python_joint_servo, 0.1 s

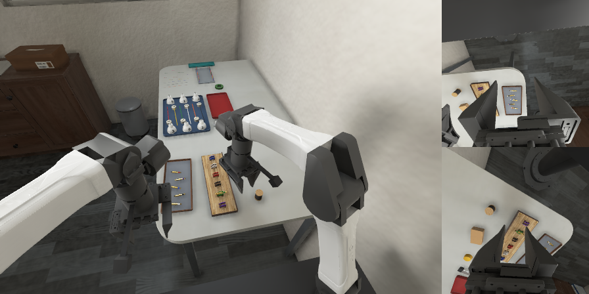R joints 23 26 78 76 89 0, 376 -167 170, -1 1 -100, -39 92 1, 41. L joints 39 5 90 83 91 39, 249 113 233, 3 0 -100, 1 100 0, 75. Camera 33 -16 728, 69 -14 -71, -19 -98 0
right.servo_j([0.393, 0.453, 1.370, 1.322, 1.560, -0.009])
right.gripper.move(0.041)
left.servo_j([0.687, 0.093, 1.575, 1.454, 1.589, 0.680])
left.gripper.move(0.075)

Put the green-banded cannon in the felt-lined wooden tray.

right.servo_j([0.445, 0.582, 1.228, 1.332, 1.560, -0.221])
right.gripper.move(0.032)
